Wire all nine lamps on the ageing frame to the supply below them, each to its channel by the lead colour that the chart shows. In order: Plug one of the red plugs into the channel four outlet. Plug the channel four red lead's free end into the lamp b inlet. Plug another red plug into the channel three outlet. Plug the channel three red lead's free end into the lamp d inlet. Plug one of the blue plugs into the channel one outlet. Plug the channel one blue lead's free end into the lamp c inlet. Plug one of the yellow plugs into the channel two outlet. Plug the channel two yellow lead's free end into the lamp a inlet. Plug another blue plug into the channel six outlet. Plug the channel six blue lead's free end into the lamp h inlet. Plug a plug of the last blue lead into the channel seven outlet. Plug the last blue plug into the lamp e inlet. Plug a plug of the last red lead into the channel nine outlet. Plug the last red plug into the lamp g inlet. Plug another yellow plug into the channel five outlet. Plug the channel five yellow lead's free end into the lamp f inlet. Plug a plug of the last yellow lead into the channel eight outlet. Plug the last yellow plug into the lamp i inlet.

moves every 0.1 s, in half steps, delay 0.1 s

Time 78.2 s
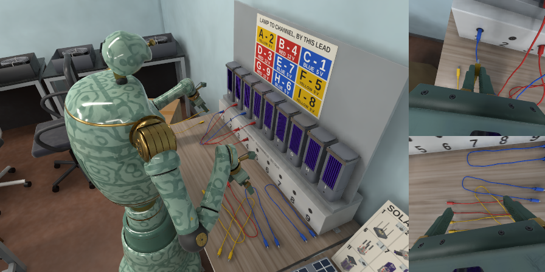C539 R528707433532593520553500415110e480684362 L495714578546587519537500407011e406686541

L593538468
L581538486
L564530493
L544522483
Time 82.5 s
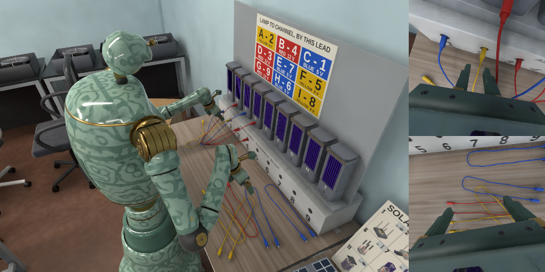C539 R528707433532593520553500415110e480684362 L509717568544586524548500412028e418687533

L420486546498432501500
L431506562498428501500
L442526567500428503500
L449548559501432502500
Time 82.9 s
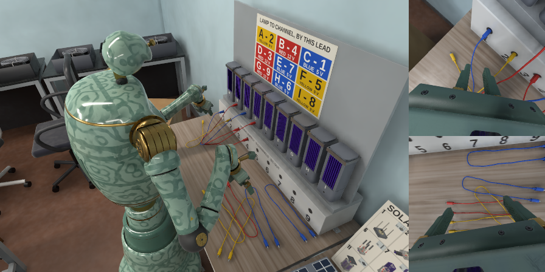C539 R528707433532593520553500415110e480684362 L491715578526587543586499449028e416691524

L456564549501436502500
L469572539501450502500
L481568531501466502500
L489552523500482500500
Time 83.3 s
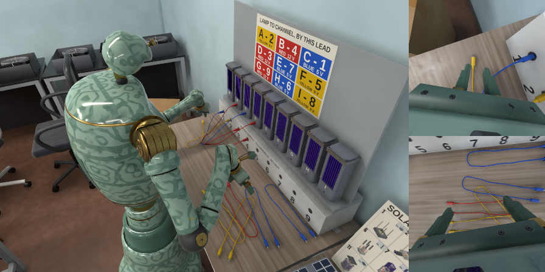C539 R528707433532593520553500415110e480684362 L483726587507587549599500485028e418691523

L497532512
L499514506
hold
hold
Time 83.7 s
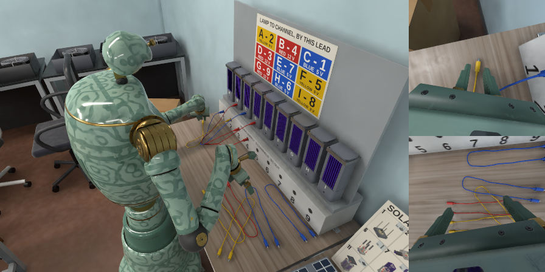C539 R528707433532593520553500415110e480684362 L482734591503587550600500493028e418690525

hold
L501508502500496500496
L505522506500490500500
L505528511500490500500
L503528508502494499500
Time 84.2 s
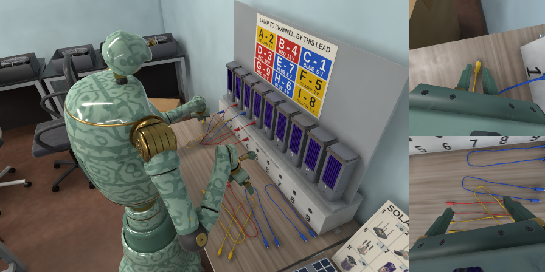C539 R528707433532593520553500415110e480684362 L482737592501587550600500497024e421689526

L500518503
L498500501500500500500
L500496500
L500504500
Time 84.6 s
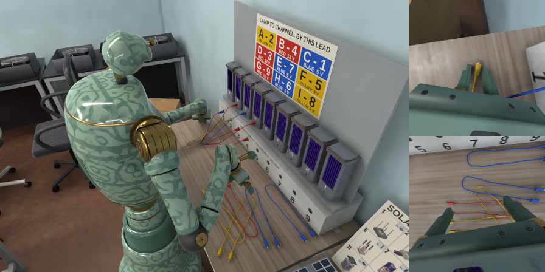C539 R528707433532593520553500415110e480684362 L482740593500587550600500499024e421688527

L498510501
L498510501
L500508500
L500510500
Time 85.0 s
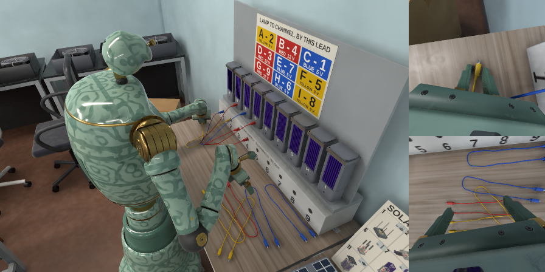C539 R527707433532593520553500415110e480684362 L482741593501586550600500499024e421688527

L500510500500500500485
hold
L500508500
L500506503
